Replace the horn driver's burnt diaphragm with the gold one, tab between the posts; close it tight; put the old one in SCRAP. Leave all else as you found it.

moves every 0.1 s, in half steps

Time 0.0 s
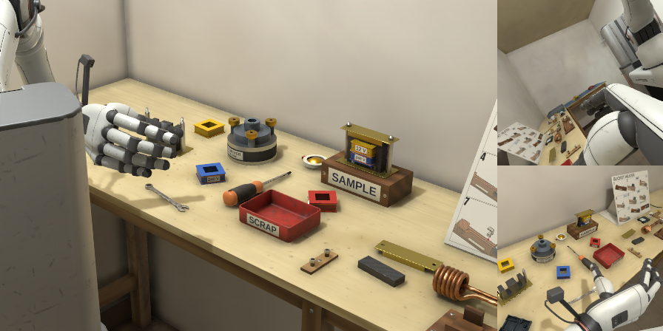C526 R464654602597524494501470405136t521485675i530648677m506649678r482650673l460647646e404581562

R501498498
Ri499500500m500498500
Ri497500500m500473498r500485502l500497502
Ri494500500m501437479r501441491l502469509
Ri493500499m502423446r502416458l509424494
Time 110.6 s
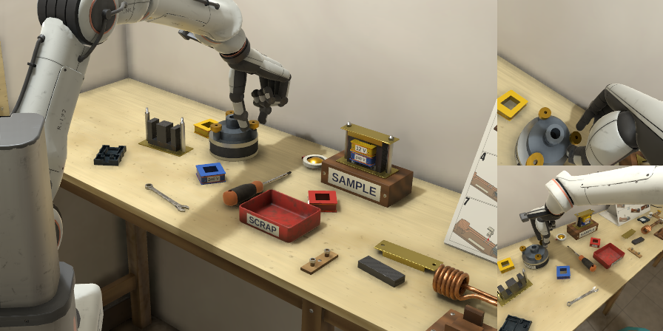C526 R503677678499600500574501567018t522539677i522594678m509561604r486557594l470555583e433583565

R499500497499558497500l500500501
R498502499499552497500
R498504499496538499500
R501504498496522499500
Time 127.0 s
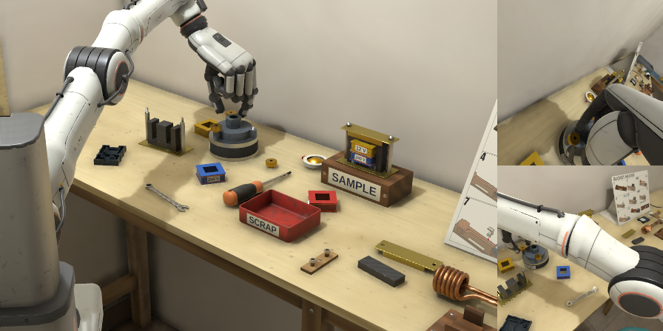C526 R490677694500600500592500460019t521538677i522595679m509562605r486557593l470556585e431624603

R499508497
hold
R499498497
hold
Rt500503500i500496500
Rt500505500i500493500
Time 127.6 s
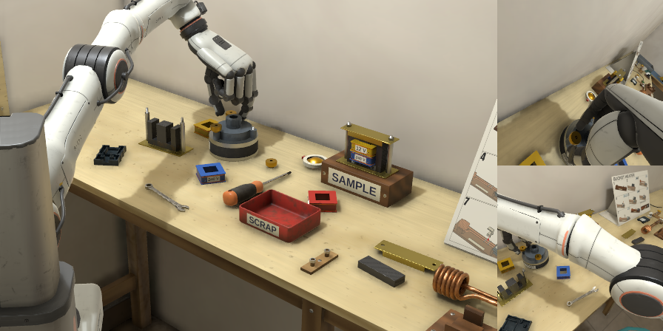C526 R490678694500600500592500460018t521539677i522594679m509562605r486557593l470556585e431623603

R499498497500498500500t500505500
Rt500505500i500493500
Rt500500499i501493500
R501498498500498500500t500501499i500497499
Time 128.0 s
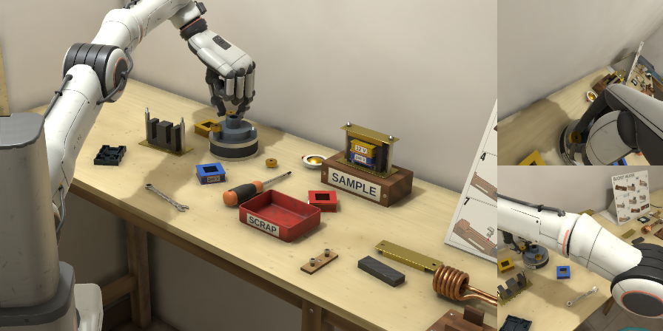C526 R490678694500600500592500461011t521543677i522587679m509562605r486557593l470556585e431622603

R501498498500494500500t500506498i501494497m500500499r500500499l501500499
R498498499500482500500t501512497i501490496m500499495r500500496l501500496
R498496499503470499500t501515496i502488496
R499494497503456499500t501513497m500500495r500500496l501501496
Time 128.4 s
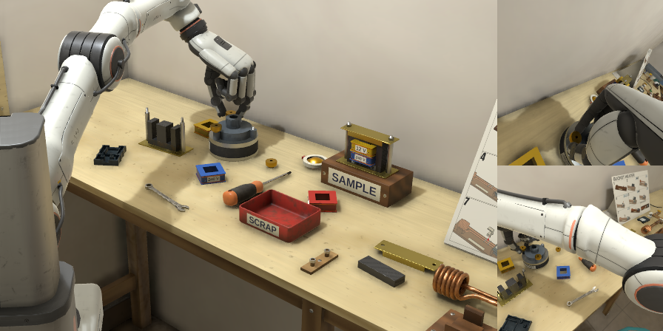C526 R491678694500600499596500473009t521544676i522586678m509562602r486557590l470556581e430614598

R499496497502444501500m500500495r500500496l501501496
R499496497502438501500i502487496r500500496
R499494497503432499500m500500496r500501496l500501497
R499494497504426499500m500500496r500501496l500501497
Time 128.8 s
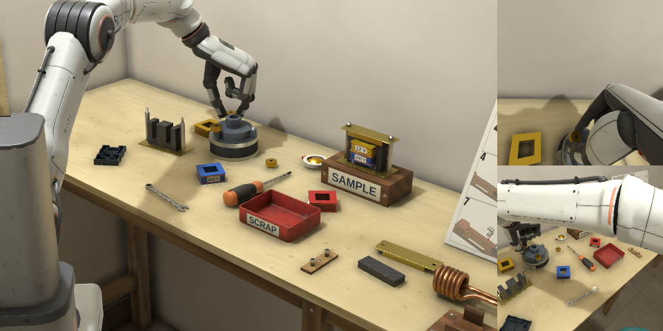C526 R491678694500600498598500520008t522545676i522586678m509562597r486557586l470557577e429597585

R499494497504424499500
R499496497504426501500m500500496r499501496l500501497
R499496497502434501500m500500496l500501497
R499494497503442499500
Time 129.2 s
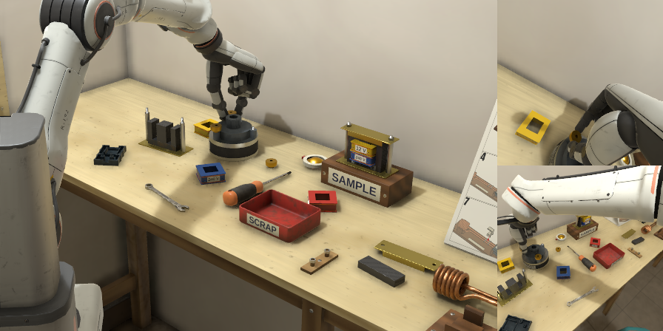C526 R491678694500600498573501568008t523546676i522587678m510562592r486558581l469558574e431589575

R499494497504454499500t499510497m500501497r500502499l500501499
R501494498504466501500
R501494498503480503500
Rm499501500r499502499
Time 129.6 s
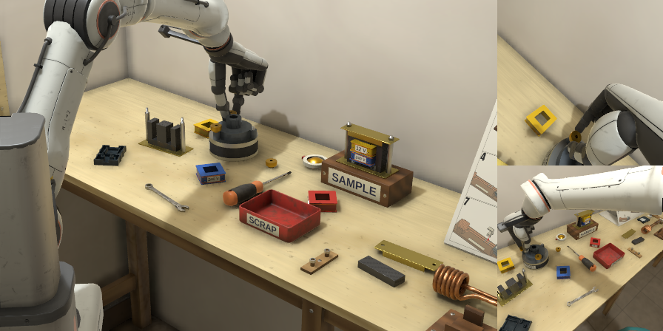C526 R491678694500600500553500585009t522545676i522587678m510563589r486560580l469559573e433588573

hold
R499494497500500500500
hold
Rt499509498i502488497
R497496497500506500500t500504499i501495499
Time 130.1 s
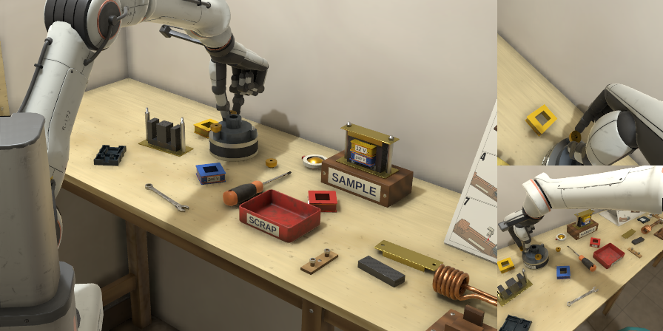C526 R491678694500600500552500585009t522545676i522587678m509564589r485561580l469559572e433588573

R497496497500514500500t500499500i500501500
R495496496500530500500
R497496497500546500500t500498500i499501500
R498496499500554500500t500497500i499501499
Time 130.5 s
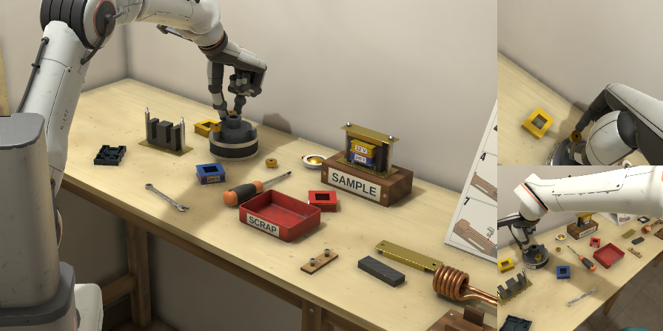C526 R490678694499600500569500572012t522544676i522590679m509564589r485561580l469559572e431588574

R498496499498558499500t500495500i499503499
R499498497498562499500t500497500i500503499
R501500498498564499500i500503500m500499502r500499501l500499501
R501500498496564499500m500497505r501496504l501497504
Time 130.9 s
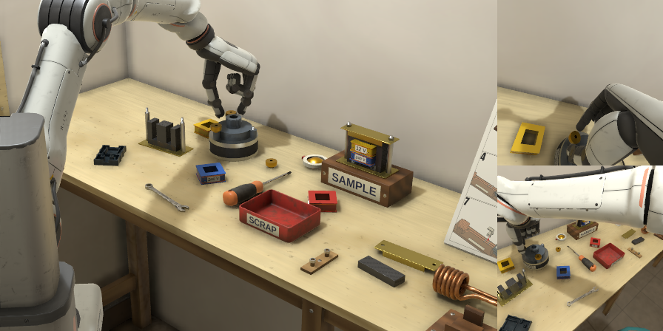C526 R490677694499600501594501533017t522540676i521593678m509564589r485561580l469559573e429593581

R498502499496564499500t500499500m500498511r501496506l501496506
R499502497498564499500m500501508r501498508l501498507
R499502497498558499500m500500505r500500506
R501500498496554501500m500500503r500499504l501500503
